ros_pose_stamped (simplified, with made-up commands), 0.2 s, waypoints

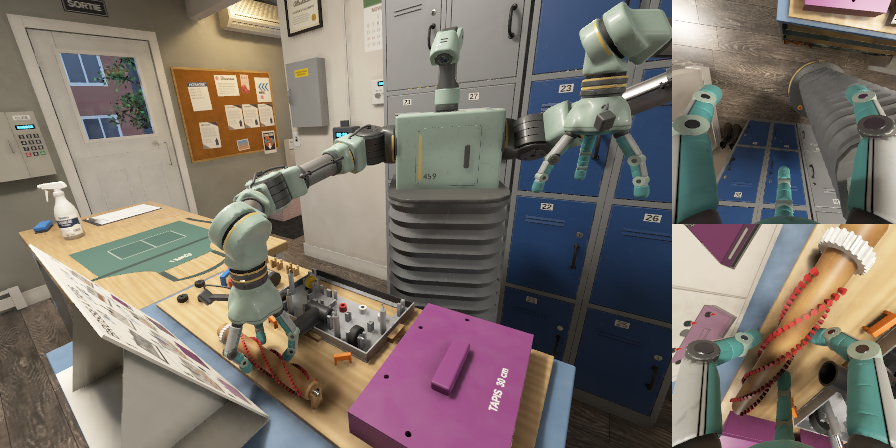R 604 -340 43, 0 0 -100, -91 42 0, 63, tips 0 -37 146, 34 20 146, -36 21 147. L 343 225 287, 0 0 -100, 21 -98 0, 142, tips 0 82 147, 71 -41 147, -71 -41 147. Base. Camera 1006 -72 445, -91 -25 -34, -24 97 -7
right_pose: {position: {x: 0.6044, y: -0.3401, z: 0.0430}, orientation: {x: 0.538, y: -0.843, z: -0.001, w: 0.001}}
right_gripper: {position: 0.0631}
right_thumb: {thumb_x: 0.0000, thumb_y: -0.0373, thumb_z: 0.1463}
right_index: {index_x: 0.0343, index_y: 0.0204, index_z: 0.1463}
right_middle: {middle_x: -0.0357, middle_y: 0.0209, middle_z: 0.1465}
left_pose: {position: {x: 0.3435, y: 0.2245, z: 0.2874}, orientation: {x: -0.994, y: -0.106, z: -0.001, w: 0.001}}
left_gripper: {position: 0.1421}
left_thumb: {thumb_x: 0.0000, thumb_y: 0.0820, thumb_z: 0.1466}
left_index: {index_x: 0.0711, index_y: -0.0411, index_z: 0.1465}
left_middle: {middle_x: -0.0711, middle_y: -0.0410, middle_z: 0.1465}
base: {forward: 0.0000, left: 0.0000, turn_left: 0.000}

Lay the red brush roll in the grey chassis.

right_pose: {position: {x: 0.6047, y: -0.3403, z: 0.0431}, orientation: {x: 0.538, y: -0.843, z: 0.000, w: 0.001}}
right_gripper: {position: 0.0578}
right_thumb: {thumb_x: 0.0000, thumb_y: -0.0333, thumb_z: 0.1463}
right_index: {index_x: 0.0303, index_y: 0.0174, index_z: 0.1463}
right_middle: {middle_x: -0.0355, middle_y: 0.0205, middle_z: 0.1465}
left_pose: {position: {x: 0.3437, y: 0.2245, z: 0.2873}, orientation: {x: -0.994, y: -0.106, z: -0.001, w: 0.001}}
base: {forward: 0.0000, left: 0.0001, turn_left: 0.000}
